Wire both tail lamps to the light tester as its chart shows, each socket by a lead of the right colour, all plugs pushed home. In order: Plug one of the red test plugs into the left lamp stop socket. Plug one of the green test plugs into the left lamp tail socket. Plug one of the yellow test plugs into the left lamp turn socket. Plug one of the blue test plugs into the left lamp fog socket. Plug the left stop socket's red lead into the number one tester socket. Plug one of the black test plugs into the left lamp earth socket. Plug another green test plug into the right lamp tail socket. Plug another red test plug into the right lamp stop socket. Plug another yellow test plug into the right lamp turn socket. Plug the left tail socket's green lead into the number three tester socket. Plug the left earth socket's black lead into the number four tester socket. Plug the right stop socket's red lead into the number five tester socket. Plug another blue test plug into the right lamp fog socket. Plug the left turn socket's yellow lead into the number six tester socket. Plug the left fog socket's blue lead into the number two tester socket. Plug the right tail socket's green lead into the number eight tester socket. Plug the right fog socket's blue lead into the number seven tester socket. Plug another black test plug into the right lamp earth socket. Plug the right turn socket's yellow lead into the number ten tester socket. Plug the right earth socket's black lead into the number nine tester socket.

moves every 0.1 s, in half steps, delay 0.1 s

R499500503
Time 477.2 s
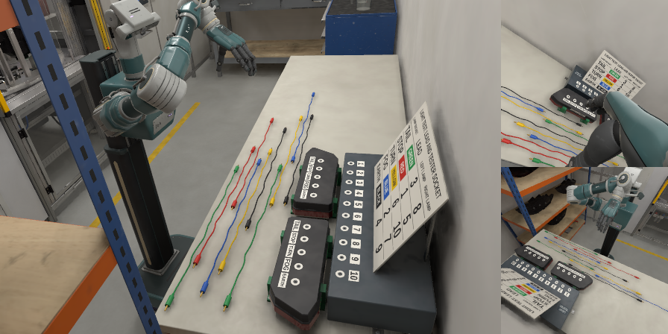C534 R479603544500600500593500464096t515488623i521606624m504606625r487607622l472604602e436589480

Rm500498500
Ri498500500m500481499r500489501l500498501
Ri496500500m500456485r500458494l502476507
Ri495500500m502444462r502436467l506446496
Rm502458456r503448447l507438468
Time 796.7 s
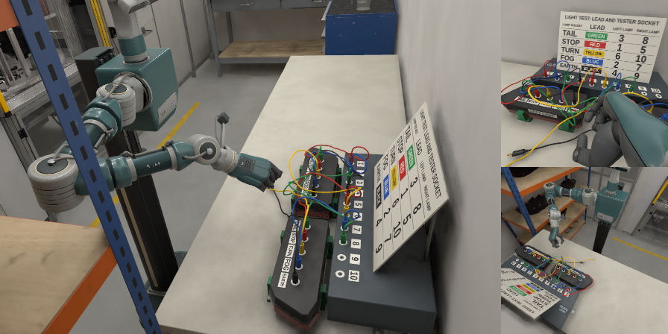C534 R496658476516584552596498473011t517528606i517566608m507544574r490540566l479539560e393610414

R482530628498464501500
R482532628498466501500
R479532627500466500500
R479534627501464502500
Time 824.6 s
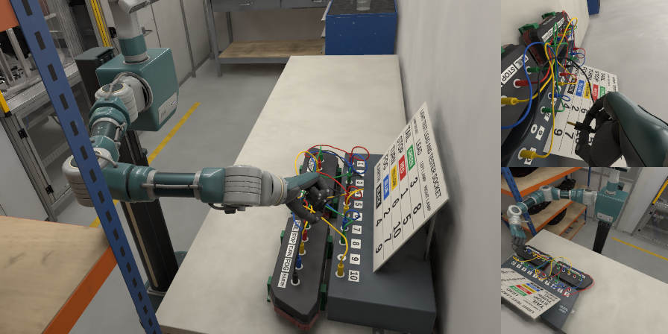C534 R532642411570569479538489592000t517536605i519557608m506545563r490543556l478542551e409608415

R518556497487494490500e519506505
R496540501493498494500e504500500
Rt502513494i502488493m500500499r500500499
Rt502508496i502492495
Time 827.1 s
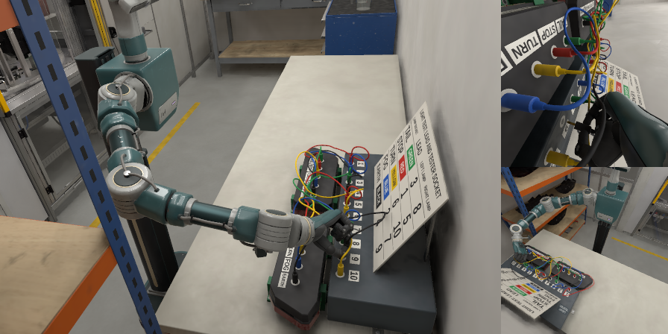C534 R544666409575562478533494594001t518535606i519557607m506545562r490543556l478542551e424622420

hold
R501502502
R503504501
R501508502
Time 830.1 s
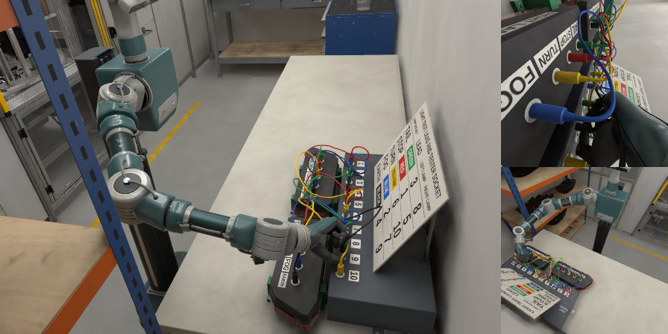C534 R542672410576561478533493594001t516535606i518558607m506544567r490540559l479540553e423627421

R497496503501500502500t501492502i499508501m500500503r500500506
R480486510503498514500t500493500i499507501m500500504r500501504
R463472515508498527500t500493499
R455452516514496542500t499497499i499504501m500500503
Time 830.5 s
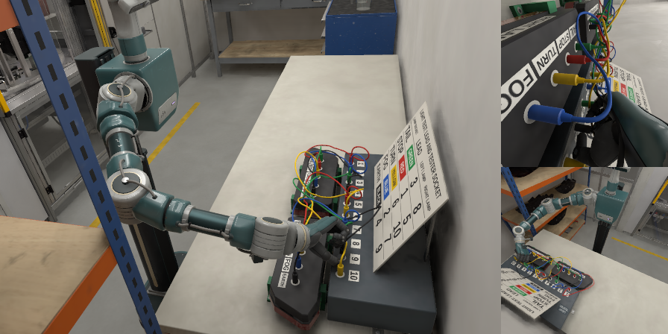C534 R540671410574564479533493594011t518528607i517566607m506543572r490540567l478539559e422625420

R455438516518498551500t500502499i500499500r500500499
R460420518519502553500i500497500
R460412529517508549500t500503500e518444502
R453426555513518533500i500498500e474454489
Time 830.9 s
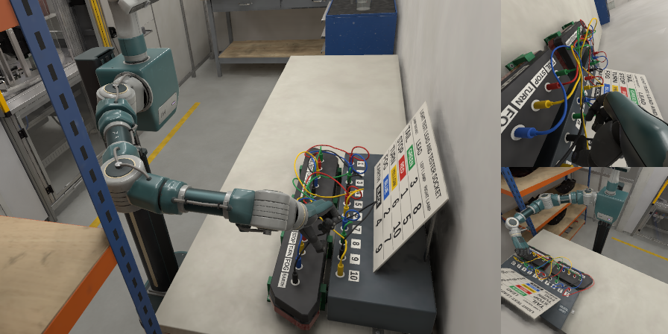C534 R530658414545589490536493593013t518527606i517567608m506543575r490541567l478539559e424611419

R443448579507526517500r500500499e435466478
R434470593504528509500i500499500
R431482598503528507500
R431492603503528507500
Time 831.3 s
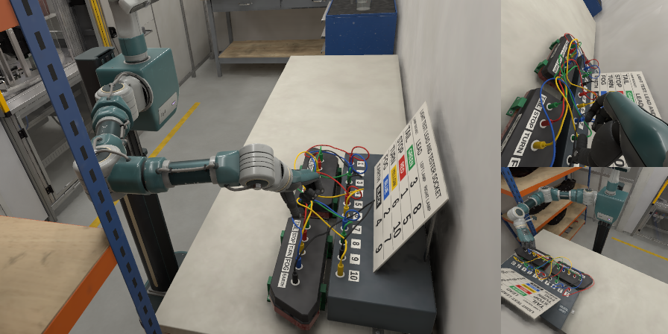C534 R517648430531594487553494585011t518529606i517566608m506543575r490541566l478539559e408606415

R434494604503528507500
R434492604503528507500
R431492603505530507500
R430492601506530509500
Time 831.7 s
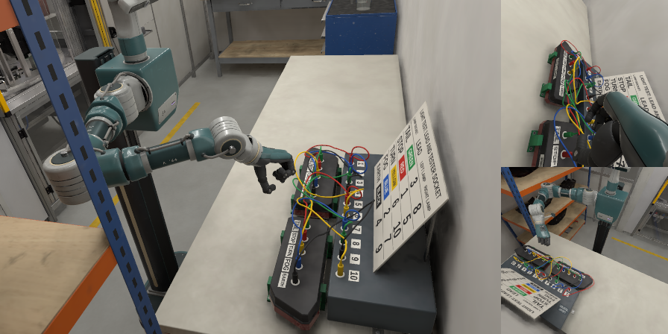C534 R505647448525595483567496574011t518529606i517566608m506543575r490541566l478539559e400605414

R432492600504528509500
R432492600503528507500
R434494599503528507500e518488502
R454494568502520506500
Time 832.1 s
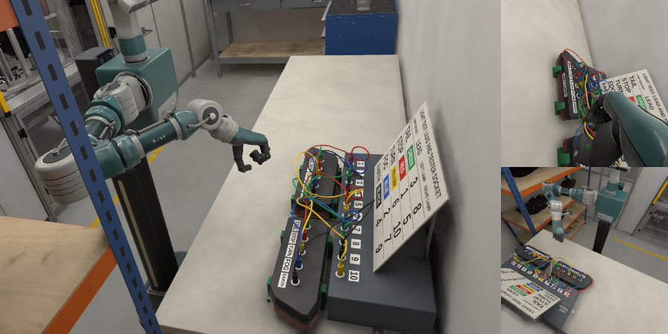C534 R488645472515597481583498556011t518529606i517566608m506543575r490541566l478539559e399603414

R481496529
hold
hold
hold
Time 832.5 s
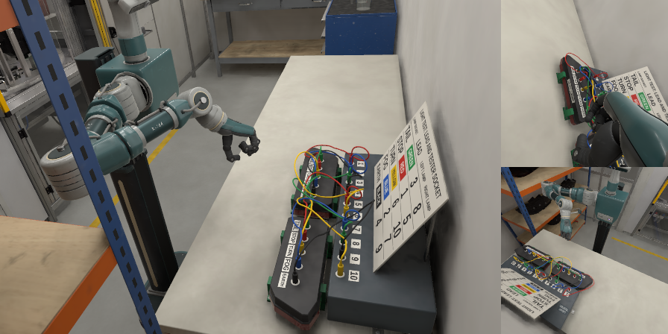C534 R484645478512597481586499551011t518529606i517566608m506543575r490541566l478539559e400602414

hold
R500500504
hold
hold
R499500503
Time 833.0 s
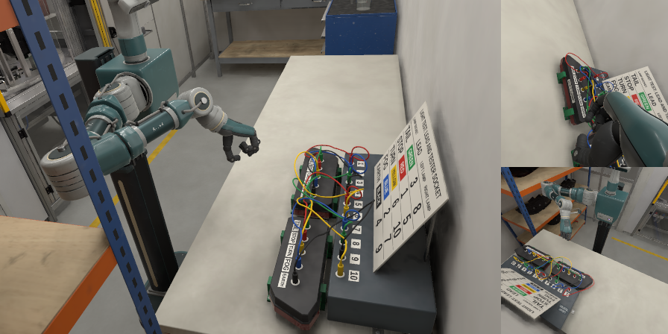C534 R484645478512598481586499551011t518529606i517566608m506543575r490541566l478539559e401602414

hold
hold
hold
hold
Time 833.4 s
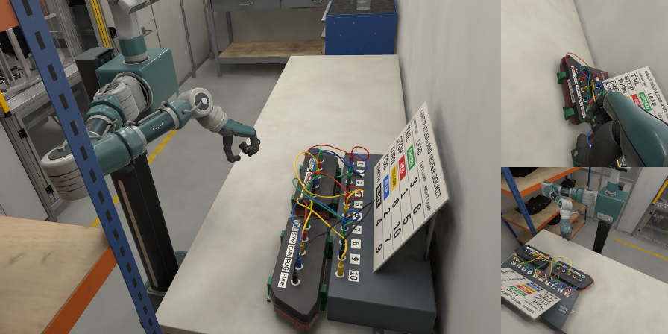C534 R484645478512598482586499551011t518529606i517566608m506543575r490541566l478539559e401602414

hold
hold
hold
hold
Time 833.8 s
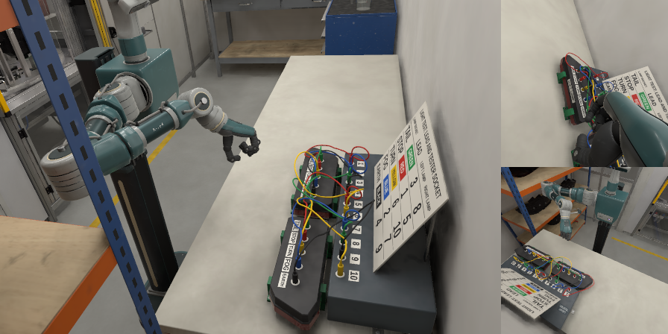C534 R484645478512598482586499551011t518529606i517566608m506543575r490541566l478539559e401602414

done
